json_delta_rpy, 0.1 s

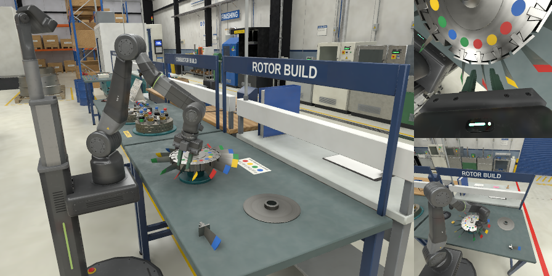R 338 -258 122, -17 18 -97, 68 -69 -25, 30. Base. Camera -49 -1368 593, 39 87 -29, 91 -42 -3

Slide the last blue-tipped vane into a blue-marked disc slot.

{"arm": {"position": {"x": -16.2, "y": -17.4, "z": 2.3}, "rotation": {"roll": 0.1, "pitch": -0.3, "yaw": 2.8}}}
